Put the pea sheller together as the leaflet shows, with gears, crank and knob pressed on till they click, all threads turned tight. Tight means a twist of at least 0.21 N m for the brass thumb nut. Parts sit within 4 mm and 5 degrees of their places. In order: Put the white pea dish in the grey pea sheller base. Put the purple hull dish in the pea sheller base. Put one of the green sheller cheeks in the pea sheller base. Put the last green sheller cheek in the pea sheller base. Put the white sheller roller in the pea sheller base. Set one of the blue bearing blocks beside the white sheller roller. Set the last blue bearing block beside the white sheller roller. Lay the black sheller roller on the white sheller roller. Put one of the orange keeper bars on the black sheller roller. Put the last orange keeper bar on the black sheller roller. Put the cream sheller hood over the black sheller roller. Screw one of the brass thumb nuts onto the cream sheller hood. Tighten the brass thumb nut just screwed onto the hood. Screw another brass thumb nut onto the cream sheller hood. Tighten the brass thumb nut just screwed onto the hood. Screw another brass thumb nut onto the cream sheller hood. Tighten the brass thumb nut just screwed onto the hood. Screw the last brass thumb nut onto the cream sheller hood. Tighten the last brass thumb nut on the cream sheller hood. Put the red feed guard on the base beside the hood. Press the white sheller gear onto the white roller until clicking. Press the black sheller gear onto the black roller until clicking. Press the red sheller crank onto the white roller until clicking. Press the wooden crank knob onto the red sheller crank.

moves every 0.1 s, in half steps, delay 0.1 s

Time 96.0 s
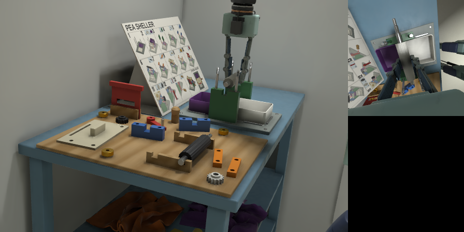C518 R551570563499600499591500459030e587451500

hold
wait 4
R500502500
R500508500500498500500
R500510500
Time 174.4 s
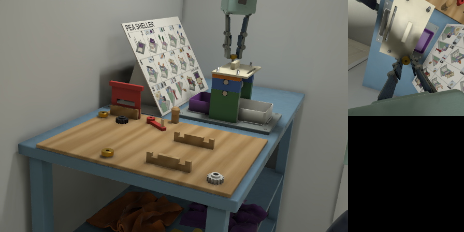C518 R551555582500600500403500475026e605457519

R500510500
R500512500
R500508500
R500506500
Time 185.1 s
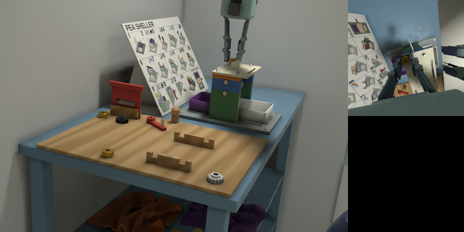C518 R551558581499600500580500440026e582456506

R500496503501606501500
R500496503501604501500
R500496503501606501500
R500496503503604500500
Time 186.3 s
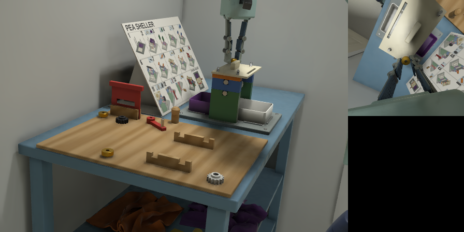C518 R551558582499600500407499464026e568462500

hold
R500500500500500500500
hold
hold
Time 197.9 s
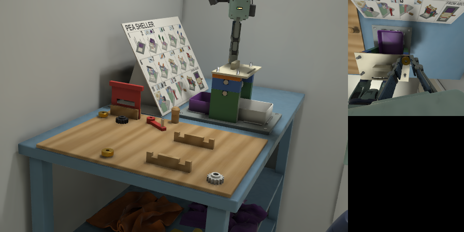C518 R551558582499600500517500599026e594455513

R499498501500568500500
R499498501501568501500
R499498501501566501500
R499498501501568501500
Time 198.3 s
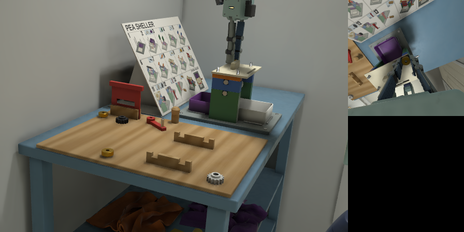C518 R551558582499600500568500573026e590455511

R499498501500568500500
R499498501500568500500
R499498501501566501500
R499498501501568501500
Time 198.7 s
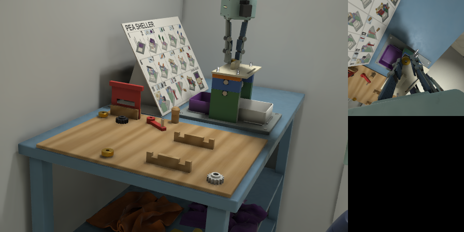C518 R551558582500600500593500536026e588456509

R499498501501568501500
R499498501501568501500
R499498501501568501500
R499498501501568501500
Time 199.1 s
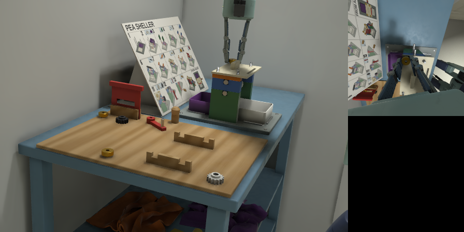C518 R551558582500600500598500478026e584456507

R500498503501568501500
R500498503501568501500
R499498501501568501500
R499498501503566500500
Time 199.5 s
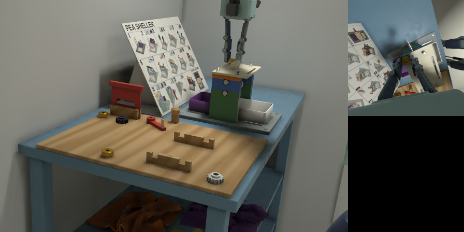C518 R551559582500600500574500433026e581457506

R499498501503568500500
R500496503501568501500
R500496503501568501500e495500494
R499496501503568500500
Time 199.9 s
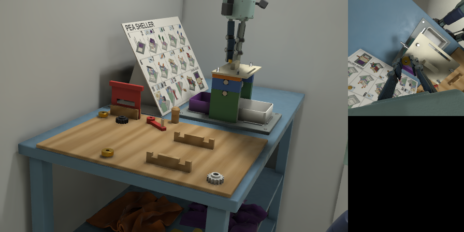C518 R551559582500600499538500407026e578458505

R499496501503566500500
R500500500500500500500
hold
hold
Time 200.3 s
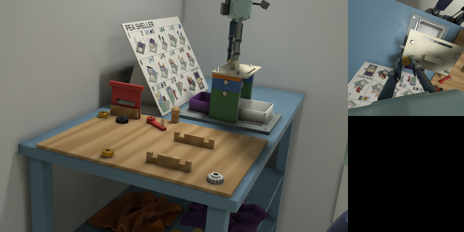C518 R551559582500600499519499402026e577458505

hold
hold
R500498500500502500500
R500498500500518500500
R500498500500536500500
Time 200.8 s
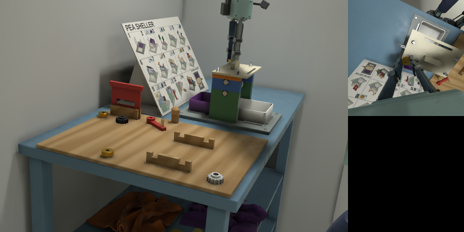C518 R551559582500600499515499401026e577458504

R500498500500542500500
R500498500500540500500
R500498500500534500500
R500498500500522500500
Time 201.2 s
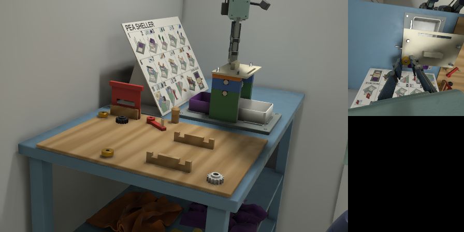C518 R551559582499600499491499400026e576459504

R500498500500512500500
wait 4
R501496499
hold
R501494499
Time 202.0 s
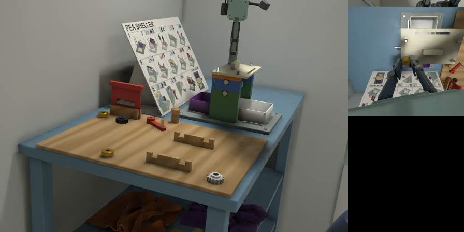C518 R551559582499600499484499401026e575459504

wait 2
R501494499500508500500
R501494499501514499500
R501494499501516499500
R500494500500516500500
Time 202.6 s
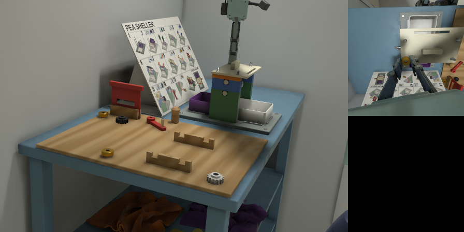C518 R551559582500600499480499402026e575459503

R501494499500512500500
R500494500500508500500
hold
hold
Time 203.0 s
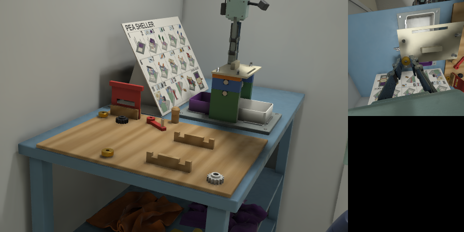C518 R551559582500600499472499404026e574459503

R499494499501508501500
R499494499501514501500
R501494499500514500500
R501494499500512500500
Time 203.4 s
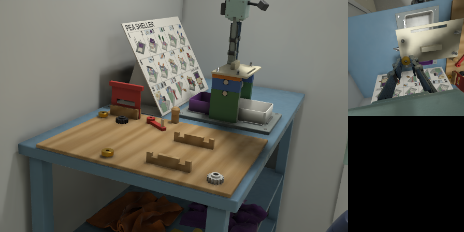C518 R551559582499600500466499406026e574459503

R501494499500510500500
R500494497500506500500
hold
hold
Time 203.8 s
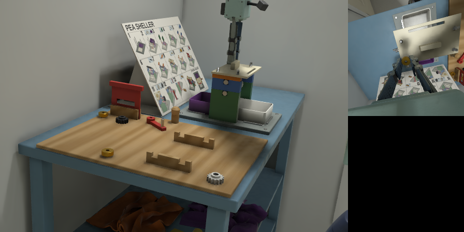C518 R551559582499600499461499408026e574459503

R499494499500514500500
R499494499500526500500
R501494499500530500500
R501494499500526500500
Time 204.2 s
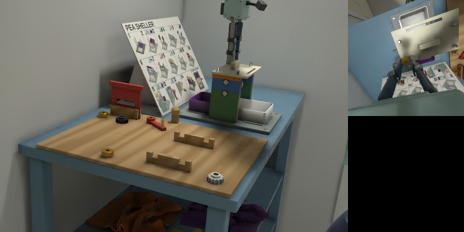C518 R551559582499600499450499414025e572460502

R500494497500520500500
R500494497500514500500
hold
hold
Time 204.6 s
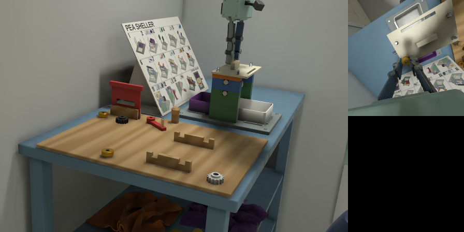C518 R551559582499600499440499420025e572460502

R500494497500504500519
hold
R501494499
hold
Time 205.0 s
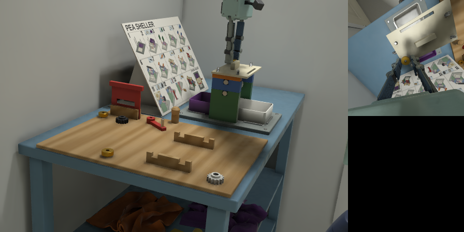C518 R551558581499600500439499421043e572460502

R500500500
R500490500
R500480500
R500478500
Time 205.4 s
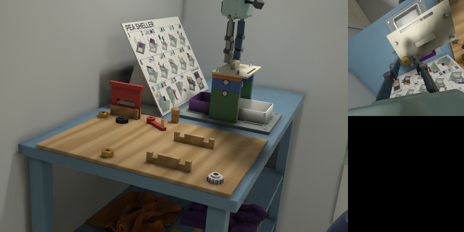C518 R551557582499600500439499421044e572460501

R499480496500498500500
R492484485500492500500
R483488472500482500500
R471486453500470500500
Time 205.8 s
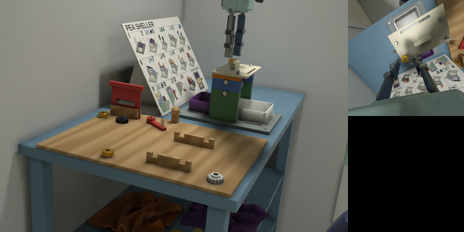C518 R550553579499600500442499418044e574457498

R462480437500460500500
R456474424500452500500
R452474417499446499500
R449474417499444499500
